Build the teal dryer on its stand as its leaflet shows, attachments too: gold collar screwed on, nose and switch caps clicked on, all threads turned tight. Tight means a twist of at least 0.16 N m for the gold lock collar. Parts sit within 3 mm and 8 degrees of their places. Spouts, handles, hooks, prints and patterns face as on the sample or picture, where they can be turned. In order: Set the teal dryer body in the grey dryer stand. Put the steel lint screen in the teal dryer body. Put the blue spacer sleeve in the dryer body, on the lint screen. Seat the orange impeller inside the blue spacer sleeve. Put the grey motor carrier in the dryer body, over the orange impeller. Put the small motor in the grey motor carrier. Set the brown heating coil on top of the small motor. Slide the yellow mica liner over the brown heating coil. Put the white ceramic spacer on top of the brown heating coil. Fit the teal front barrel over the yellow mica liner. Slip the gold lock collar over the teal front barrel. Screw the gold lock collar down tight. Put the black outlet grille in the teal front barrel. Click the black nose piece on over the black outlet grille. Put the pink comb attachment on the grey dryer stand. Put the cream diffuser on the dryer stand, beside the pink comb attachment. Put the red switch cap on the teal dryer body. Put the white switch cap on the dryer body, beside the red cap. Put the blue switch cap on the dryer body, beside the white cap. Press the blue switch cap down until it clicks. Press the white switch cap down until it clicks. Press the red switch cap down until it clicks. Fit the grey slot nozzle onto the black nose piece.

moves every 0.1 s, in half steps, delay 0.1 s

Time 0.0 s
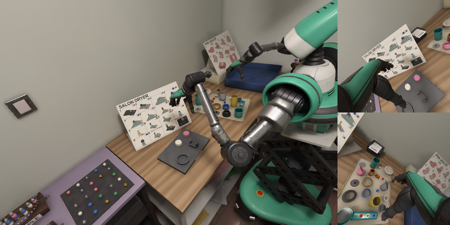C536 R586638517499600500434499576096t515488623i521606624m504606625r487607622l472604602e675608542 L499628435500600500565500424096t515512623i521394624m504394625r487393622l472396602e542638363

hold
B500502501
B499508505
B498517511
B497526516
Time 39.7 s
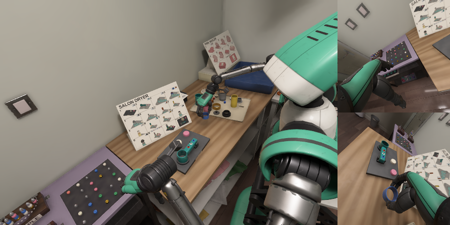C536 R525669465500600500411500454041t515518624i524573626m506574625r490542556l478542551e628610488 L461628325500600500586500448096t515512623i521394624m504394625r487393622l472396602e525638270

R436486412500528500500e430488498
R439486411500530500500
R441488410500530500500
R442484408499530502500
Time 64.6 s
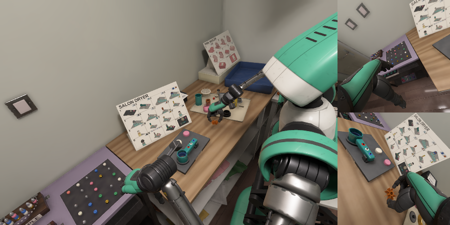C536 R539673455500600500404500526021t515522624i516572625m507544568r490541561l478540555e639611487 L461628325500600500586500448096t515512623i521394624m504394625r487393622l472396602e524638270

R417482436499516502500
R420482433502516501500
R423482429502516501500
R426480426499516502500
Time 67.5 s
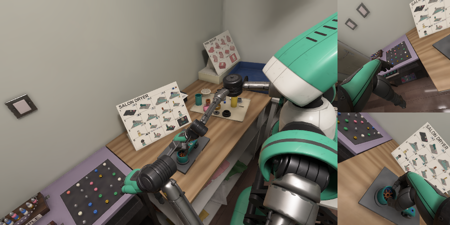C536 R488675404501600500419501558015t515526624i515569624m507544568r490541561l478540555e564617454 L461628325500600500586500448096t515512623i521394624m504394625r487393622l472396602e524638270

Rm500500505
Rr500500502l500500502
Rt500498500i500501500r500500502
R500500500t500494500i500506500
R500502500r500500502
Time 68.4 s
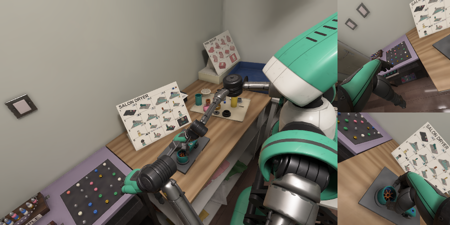C536 R488675404501600500419501558028t515517624i515577626m507544574r490541566l479539559e564617454 L461628325500600500586500448096t515512623i521394624m504394625r487393622l472396602e524638270

R502486501
R502480501
R500478500
R500480500
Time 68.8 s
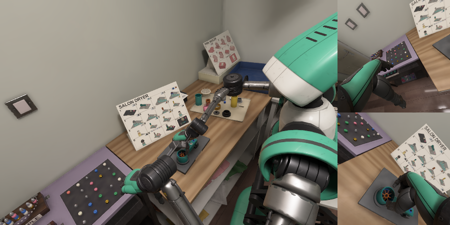C536 R488672404501600500419501558029t515517624i515577626m507544574r490541566l479539559e564616455 L461628325500600500586500448096t515512623i521394624m504394625r487393622l472396602e524638270

R500486500
hold
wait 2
R502500499
R506504500
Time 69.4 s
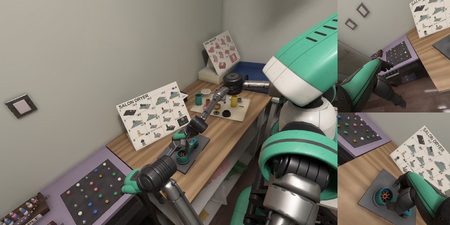C536 R488670404501600500419501558029t515517624i515577626m507544574r490541566l479539559e564615455 L461628325500600500586500448096t515512623i521394624m504394625r487393622l472396602e524638270

R508506500
R510506501
R510504501
R508504502
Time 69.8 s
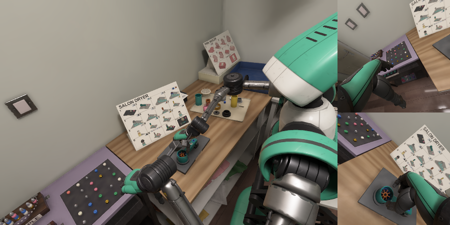C536 R490671404501600500419501558029t515517624i515577626m507544574r490541566l479539559e565615456 L461628325500600500586500448096t515512623i521394624m504394625r487393622l472396602e524638270

R508506500
R508506500
R508506500
R508506500
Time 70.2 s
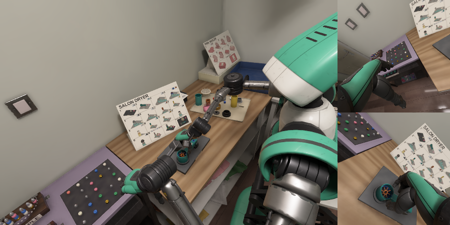C536 R491673404501600500419501558029t515517624i515577626m507544574r490541566l479539559e565616456 L461628325500600500586500448096t515512623i521394624m504394625r487393622l472396602e524638270

R510506501
R510506501
R506506500
R504508499
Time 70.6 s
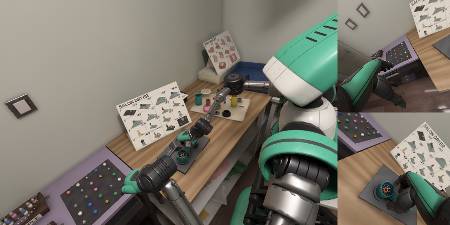C536 R493674404501600500419501558029t515517624i515577626m507544574r490541566l479539559e566617457 L461628325500600500586500448096t515512623i521394624m504394625r487393622l472396602e524638270

R502510499
R501510498
R501508496
R502506494
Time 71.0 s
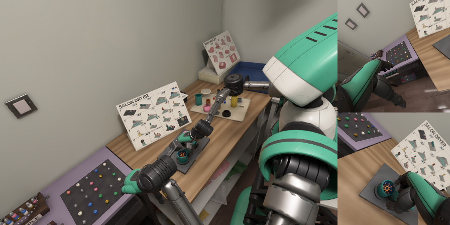C536 R494676404501600500419501558029t515517624i515577626m507544574r490541566l479539559e566618457 L461628325500600500586500448096t515512623i521394624m504394625r487393622l472396602e524638270

R502506494
R501508496e497496497
R500498500e500500500
Ri500499500
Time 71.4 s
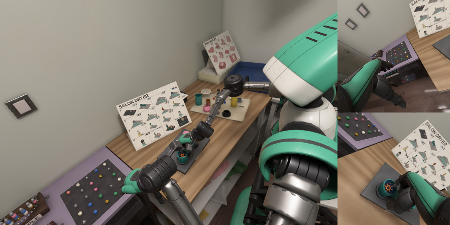C536 R494677403500600500419500559029t515517624i515578625m507544574r490541566l479539559e566618456 L461628325500600500586500448096t515512623i521394624m504394625r487393622l472396602e524638270

Ri500499500
Ri500499500
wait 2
R501494498500498500500t500502500i500497500
R501490498500494500500t500507500i500492500
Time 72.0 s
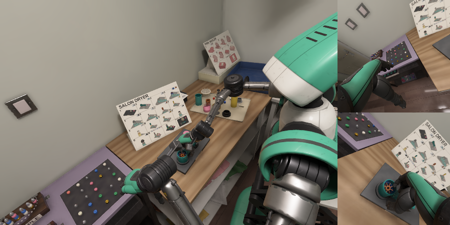C536 R494676403501600500418501558028t515517624i515577625m507544574r490541566l479539559e566618457 L461628325500600500586500448096t515512623i521394624m504394625r487393622l472396602e524638270

R500490500500488500500t500512500i500488500
R500492500502482499500t500511500i501488500
R500494500502482499500t500510500i500494500
R500496500500484500500t500502500i500494500
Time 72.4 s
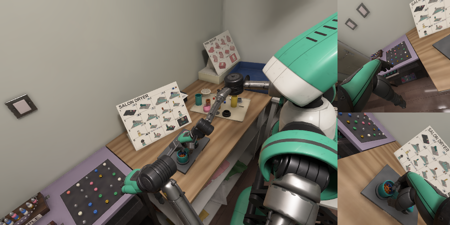C536 R494675403501600501413500548010t515529624i515564626m507544574r490541566l479539559e567617458 L461628325500600500586500448096t515512623i521394624m504394625r487393622l472396602e524638270

R498496499500480500500t500502500
R496496501502472499500t500499500i500498500
R493498502504468499500t500504499i501495498m500500499r500500498l500500499
R493500502502466501500t500501500i500499500m499500500r500499500l501500500
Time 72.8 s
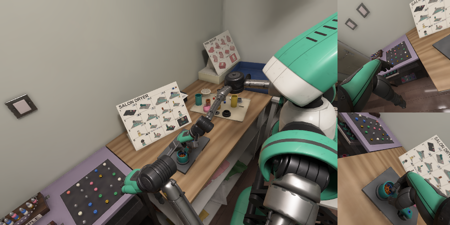C536 R493674403502600504405500531007t515530624i516561625m507544574r490541566l479539559e569616461 L461628325500600500586500448096t515512623i521394624m504394625r487393622l472396602e524638270

R493500502502464501500t500501500i500498500e512490516
R491500502502464499500t500502500i500498500m500500498r500500498l500500499
R491498504504464501500m500500497l500500498
R493500502504464501500t500501500i500502500m500500501r500501500l500500501
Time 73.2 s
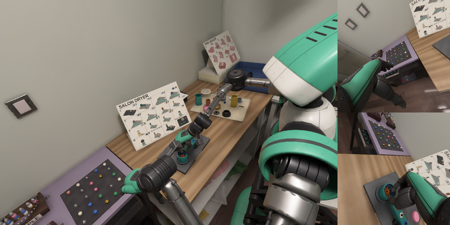C536 R491674404500600506400500504003t515533624i516558625m506544572r490540564l479539558e571615464 L461628325500600500586500448096t515512623i521394624m504394625r487393622l472396602e524638270

R493500502502464501500m500500502r500500502
R491500502502466501500
R491500502502466501500
R493500502502464501500e506492508
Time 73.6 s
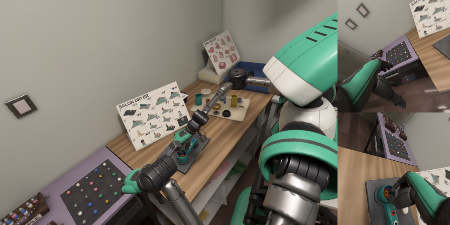C536 R489674404498600508402500481004t515533624i516560625m506544574r490540566l479539560e573615466 L461628325500600500586500448096t515512623i521394624m504394625r487393622l472396602e524638270

R493500502503464503500
R493500502503464503500
R496502501501466502500
R498504501502472501500
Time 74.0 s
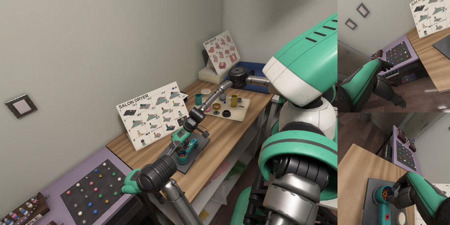C536 R487675404494599510412499453004t515533624i516560625m506544574r490540566l479539560e574614467 L461628325500600500586500448096t515512623i521394624m504394625r487393622l472396602e524638270

R498504501502478501500
R498502499500486500500
R500502500500494500500
R502500501
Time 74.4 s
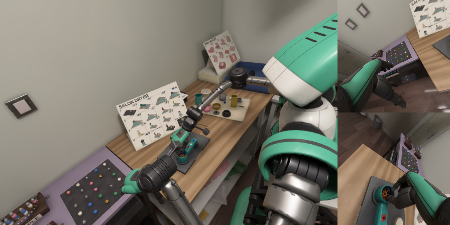C536 R487675404493599510418500443004t515533624i516560625m506544574r490540566l479539560e574614467 L461628325500600500586500448096t515512623i521394624m504394625r487393622l472396602e524638270

R502500501
hold
Rt500496500i499504500
R500494500496500499500t500491500i499509500
R500490500495500496500t500486500i499515500
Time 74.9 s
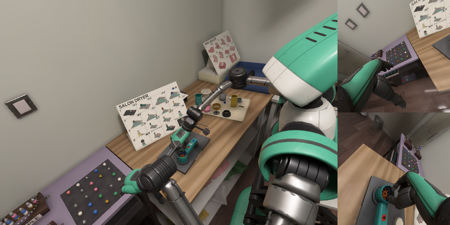C536 R487676404493599510418500443007t515531624i515562625m506544574r490540566l479539560e574615467 L461628325500600500586500448096t515512623i521394624m504394625r487393622l472396602e524638270

R499484502492500493500t500487500i500514500
R499478502488500492500i500509500
R499480504490500493500
R499486502493500494500e500494500
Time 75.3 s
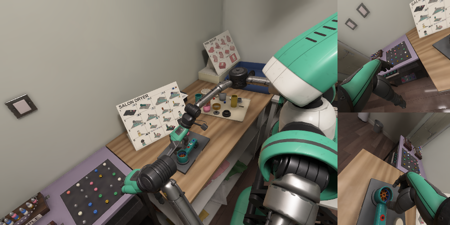C536 R487672405498600502418500443028t515517624i515577625m506544574r490540566l479539560e575615468 L461628325500600500586500448096t515512623i521394624m504394625r487393622l472396602e524638270

R500492500495500496500e500494500
hold
hold
hold
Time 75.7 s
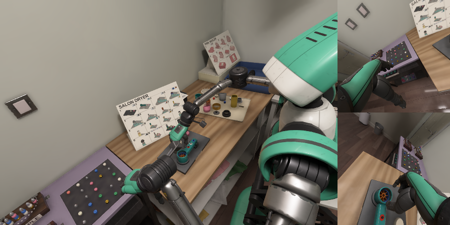C536 R487671405500600500418500443029t515517624i515577625m506544574r490540566l479539560e575614468 L461628325500600500586500448096t515512623i521394624m504394625r487393622l472396602e524638270

Rt500499501i500502501m500499501
Rt500493502i501509502m499500512
Rt500483501i505518501m498513534
Rt500476499i506520499m499544547
Rt500478497i506519497m500558538
Ri505512498m502544519
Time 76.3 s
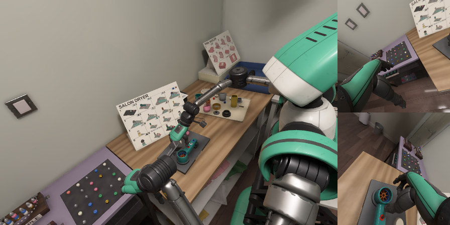C536 R487671405500600500418500443058t515502626i519594627m505555608r490540566l479539560e575614468 L461628325500600500586500448096t515512623i521394624m504394625r487393622l472396602e524638270

Rm502526502
Rm501511499
hold
hold
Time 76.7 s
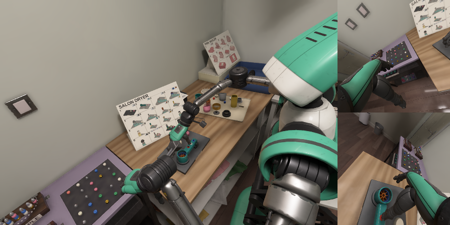C536 R487671405500600500418500443096t515488623i524604625m506605625r490540566l479539560e575614468 L461628325500600500586500448096t515512623i521394624m504394625r487393622l472396602e524638270

R509496511500502500500t500506501i500499500m500498500
R522494523500504500500t500513501i500493500m500492500
R541492545500508500500t500517501i500489500m500488500
R557492563500510500500t500514500m500488500
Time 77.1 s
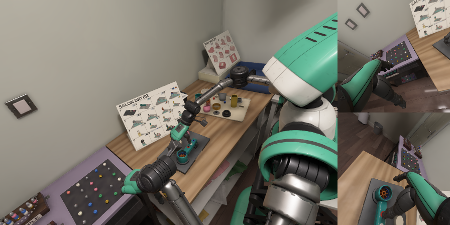C536 R489670407500600500417500444094t515493624i524601626m506603625r490540566l479539560e577614470 L461628325500600500586500448096t515512623i521394624m504394625r487393622l472396602e524638270

R568492574500512500500t500514500i500491499m500488500e582486555
R573492578500514500500t500513500i500488500m500488500
R574492580500514500500t500506500i500487500m500488500
R574494580501514498500t500504500i500488500m500488500
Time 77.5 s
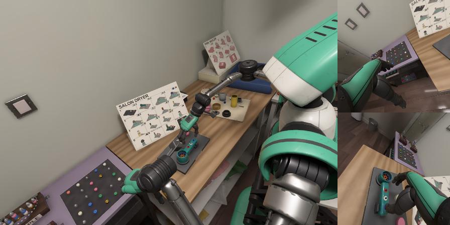C536 R505668424498600500412499453057t515513624i524585625m506586625r490540566l479539560e600611484 L461628325500600501586500448096t515512623i521394624m504394625r487393622l472396602e524638270

R574496580501514498500t500503500i500495500m500495500
R574496582501512498500i500496500m500495500e601492519
R576494583501512498500t500503500e605490512
R576494581501514498500t500502500i500498500r500500499l500500499e605492504
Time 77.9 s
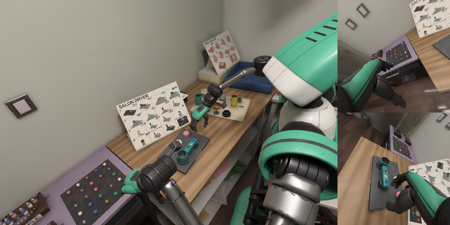C536 R521667442498600500407499462045t515517624i524576625m506577625r490540566l479539560e623610488 L461628325500600501586500448096t515512623i521394624m504394625r487393622l472396602e525638270

R574496580501514498500t500501500r500500499l501500500
R572494582501514498500t500502500i500498500m500498500
R574494582499514498500t500501500i500501500m500499500r500500501
R574494580499514498500i500501500m500501500
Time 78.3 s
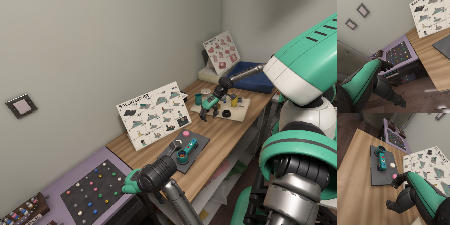C536 R537666459499600500404499472041t515518624i524574625m506575625r490540566l479539560e645610486 L461628325500600501586500448096t515512623i521394624m504394625r487393622l472396602e525638270

R574494580500514500500i500501500m500501500
R574494580500514500500
R574494580501514498500
R572494582501514498500t500499500
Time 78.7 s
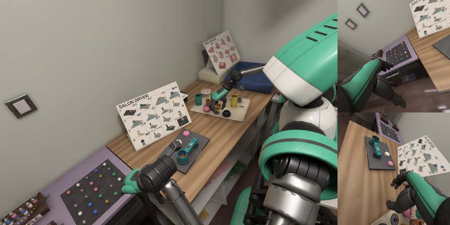C536 R552665475498600500402498481042t515519624i524575625m506576625r490540567l479539560e659609480 L461628325500600501586500448096t515512623i521394624m504394625r487393622l472396602e525638270

R572494582501514498500e556506464
R574494580500512500500
R572494580500512500500
R572494582501514498500
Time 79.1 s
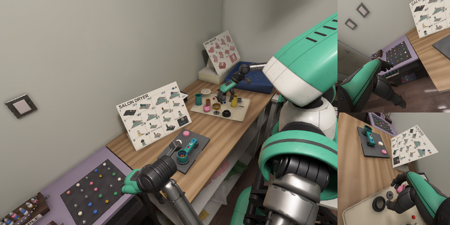C536 R570663494498600500400498492042t515518624i524575625m506576625r490540567l479539560e674610470 L461628325500600501586500448096t515512623i521394624m504394625r487393622l472396602e524638270

R574496582501514498500
R574500580500514500500e523506478
R572508580500514500500e518510482
R571516579501514498500
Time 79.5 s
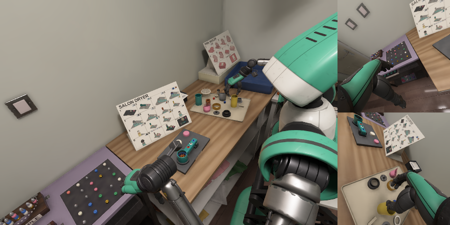C536 R584663509499600500400499502042t515518624i524575625m506576625r490540567l479539560e678610466 L461628325500600501586500448096t515512623i521394624m504394625r487393622l472396602e524638270

R566534572501514498500
R557548563500512500500
R541560545502510501500
R524564526502508499500
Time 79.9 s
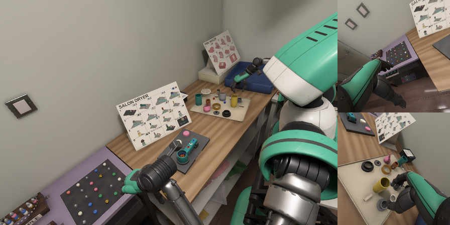C536 R598670525498600499401499512042t515518624i524575625m506576625r490540567l479539560e680611465 L461628325500600500586500448096t515512623i521394624m504394625r487393622l472396602e525638270

R511554512
R503536503
R500516500
R500504500
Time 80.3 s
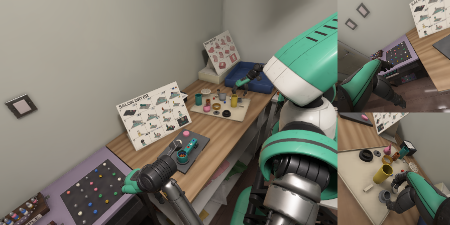C536 R601681529499600500401499515042t515518624i524575625m506576625r490540567l479539560e678611466 L461628325500600500586500448096t515512623i521394624m504394625r487393622l472396602e525638270

hold
hold
R500514500
R501528498
R501530498
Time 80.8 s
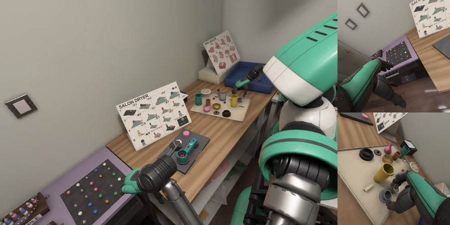C536 R601684529499600501401499515042t515518624i524575625m506576625r490540567l479539560e677611467 L461628325500600500586500448096t515512623i521394624m504394625r487393622l472396602e525638270

R500524500
hold
hold
R500500500
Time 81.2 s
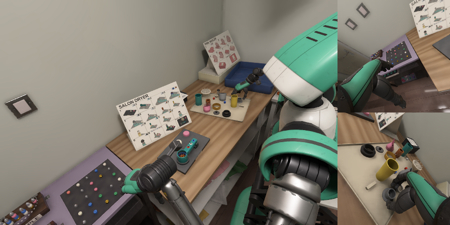C536 R601688529499600500401499515042t515518624i524575625m506576625r490540567l479539560e677612468 L461628325500600500586500448096t515512623i521394624m504394625r487393622l472396602e525638270

hold
Rt500502500i500498500m500497500
R500502500t500504500i500495500m500495500
R502504501t500504500m500495500
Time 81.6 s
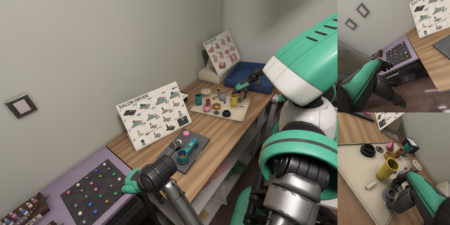C536 R601688529499600501401499515039t515519624i524573625m506573625r490540567l479539560e677612468 L461628325500600500586500448096t515512623i521394624m504394625r487393622l472396602e525638270

Rt500504500i500495500m500495500
Rt500503500i500495500m500495500
Rt500503500m500495500
Rt500503500i500495500m500495500
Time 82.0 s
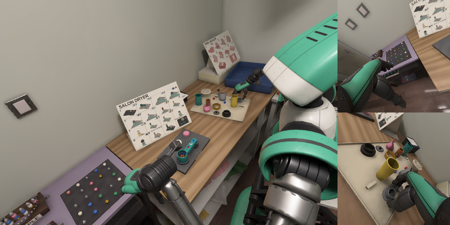C536 R601689529499600501401499515030t515523624i524568625m506568625r490540567l479539560e676612468 L461628325500600500586500448096t515512623i521394624m504394625r487393622l472396602e525638270

Rt500504500i500495500m500495500
Rt500499500i500495500m500495500
Rt500503499i500499499m500499499r500500499
Rt500508498i499499499m500498498r500500497l500500498
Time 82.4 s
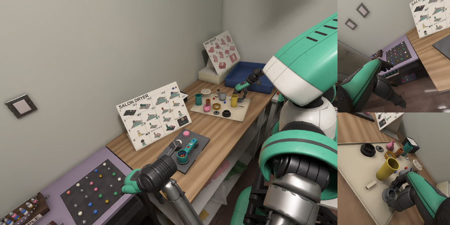C536 R601689529499600501401499515026t515522624i524564626m506563626r490540566l479539560e676612468 L461628325500600500586500448096t515512623i521394624m504394625r487393622l472396602e525638270

Rt501511498i499499499l500500497
Ri499497499m500497499r500500497
Rt501508499r500500497l501500497
Rt500507499m500496499r500500497
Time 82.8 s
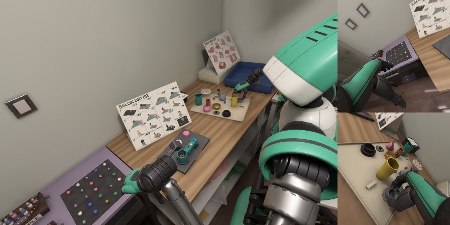C536 R601689529499600500401499515024t515526624i523566625m506565625r490540563l479539557e676612468 L461628325500600500586500448096t515512623i521394624m504394625r487393622l472396602e525638270

R500498500i500496499r500500497l501501498
R500486500r500500497l500500498
R501472498e509506492
R499450498500502500500r500501497l500500498
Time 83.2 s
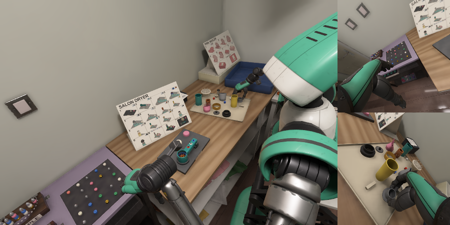C536 R601687529499600500401499515024t515525624i524565625m506564625r490540560l479540554e677612468 L461628325500600500586500448096t515512623i521394624m504394625r487393622l472396602e525638270

R495430494
R487414486498502499500
R478406475498504499500r500501498l500501499
R463410462500504500500
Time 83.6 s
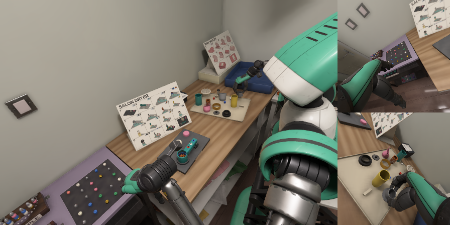C536 R599669526499600500402499517024t515525624i524565625m506564625r490541557l479540552e680610464 L461628325500600500586500448096t515512623i521394624m504394625r487393622l472396602e525638270

R453422449500504500500
R442442435500504500500r499502499l500501499e503498497
R436460427500504500500
R429476423500504500500
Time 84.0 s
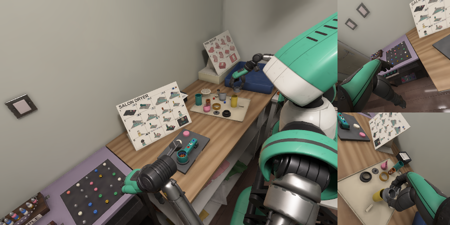C536 R587655512499600501402499520024t515525624i524565625m506564625r490543556l478541551e681609463 L461628325500600500586500448096t515512623i521394624m504394625r487393622l472396602e525638270

R427490422498504499500
R428500420498504501500
R428504420499506502500
R428504420499506502500e461502534
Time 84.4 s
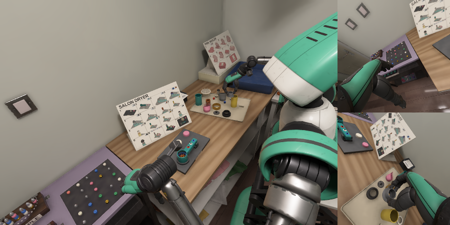C536 R571655496499600501403499524024t515525624i524565625m506564625r490543556l478541551e676607468 L461628325500600500586500448096t515512623i521394624m504394625r487393622l472396602e524638270

R428504418e453508540
R428504420500504500500
R428502420500506500500
R428506418
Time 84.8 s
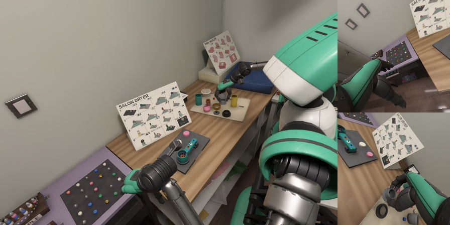C536 R557655480500600501404500527024t515525624i524565625m506564625r490543556l478541551e668608475 L461628325500600500586500448096t515512623i521394624m504394625r487393622l472396602e525638270

R428504420499504502500
R428504420499506502500
R428504420
R428504420500504500500
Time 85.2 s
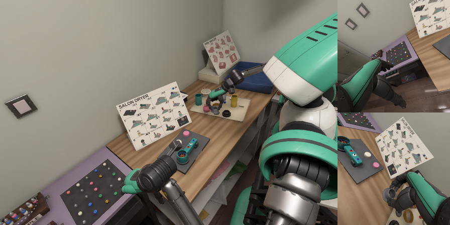C536 R539657461499600500405499530024t515525624i524565625m506564625r490543556l478541551e642610486 L461628325500600500586500448096t515512623i521394624m504394625r487393622l472396602e525638270

R429504421500506500500e375504513
R428502420e376502503
R428502420500504500500e377502493
R428504418499506502500e378504481
